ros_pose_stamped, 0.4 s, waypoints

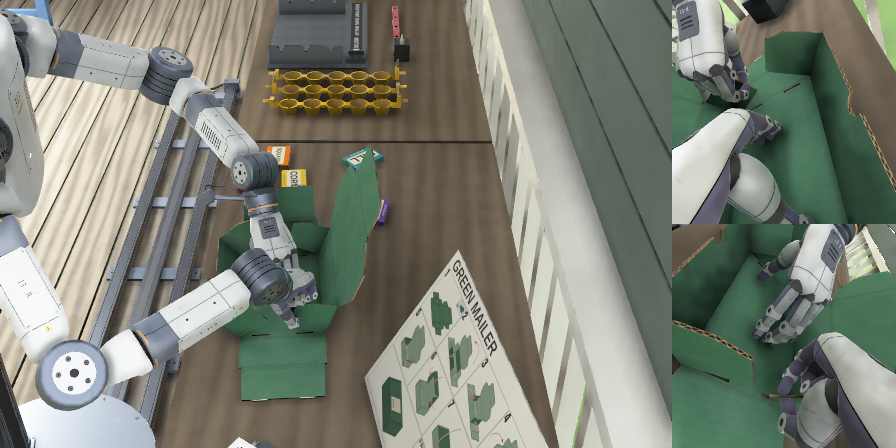R 540 -201 40, 24 -3 -97, 31 95 4, 0, tips 9 35 107, 20 47 106, 7 46 61, -10 43 55, -22 42 51. L 509 -63 15, 1 -3 -100, -13 99 -3, 96, tips 15 11 122, 21 -106 124, 4 -107 125, -13 -107 122, -28 -104 102. Base. Camera 408 -1395 1135, 14 79 -59, 98 -18 -1
right_pose: {position: {x: 0.5403, y: -0.2008, z: 0.0402}, orientation: {x: 0.159, y: 0.980, z: 0.002, w: 0.121}}
right_gripper: {position: 0.0000}
right_thumb: {thumb_x: 0.0092, thumb_y: 0.0346, thumb_z: 0.1071}
right_index: {index_x: 0.0200, index_y: 0.0466, index_z: 0.1062}
right_middle: {middle_x: 0.0075, middle_y: 0.0463, middle_z: 0.0605}
right_ring: {ring_x: -0.0099, ring_y: 0.0435, ring_z: 0.0554}
right_little: {little_x: -0.0219, little_y: 0.0421, little_z: 0.0507}
left_pose: {position: {x: 0.5087, y: -0.0634, z: 0.0147}, orientation: {x: -0.068, y: 0.998, z: -0.013, w: 0.005}}
left_gripper: {position: 0.0960}
left_thumb: {thumb_x: 0.0151, thumb_y: 0.0114, thumb_z: 0.1217}
left_index: {index_x: 0.0207, index_y: -0.1056, index_z: 0.1242}
left_middle: {middle_x: 0.0040, middle_y: -0.1067, middle_z: 0.1248}
left_ring: {ring_x: -0.0127, ring_y: -0.1070, ring_z: 0.1219}
left_little: {little_x: -0.0282, little_y: -0.1044, little_z: 0.1022}
base: {forward: 0.0000, left: 0.0000, turn_left: 0.000}

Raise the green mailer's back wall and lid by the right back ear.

right_pose: {position: {x: 0.5391, y: -0.2013, z: 0.0301}, orientation: {x: 0.158, y: 0.974, z: 0.005, w: 0.159}}
right_thumb: {thumb_x: 0.0199, thumb_y: 0.0527, thumb_z: 0.0970}
right_index: {index_x: 0.0229, index_y: 0.0360, index_z: 0.0975}
right_middle: {middle_x: 0.0067, middle_y: 0.0453, middle_z: 0.0627}
right_ring: {ring_x: -0.0100, ring_y: 0.0437, ring_z: 0.0553}
right_little: {little_x: -0.0213, little_y: 0.0412, little_z: 0.0513}
left_pose: {position: {x: 0.5081, y: -0.0588, z: -0.0058}, orientation: {x: -0.069, y: 0.998, z: 0.003, w: -0.004}}
left_gripper: {position: 0.0871}
left_thumb: {thumb_x: 0.0170, thumb_y: 0.0079, thumb_z: 0.1226}
left_index: {index_x: 0.0207, index_y: -0.1055, index_z: 0.1242}
left_middle: {middle_x: 0.0039, middle_y: -0.1002, middle_z: 0.1271}
left_ring: {ring_x: -0.0127, ring_y: -0.1066, ring_z: 0.1220}
left_little: {little_x: -0.0276, little_y: -0.1050, little_z: 0.1017}
base: {forward: 0.0000, left: 0.0000, turn_left: 0.001}
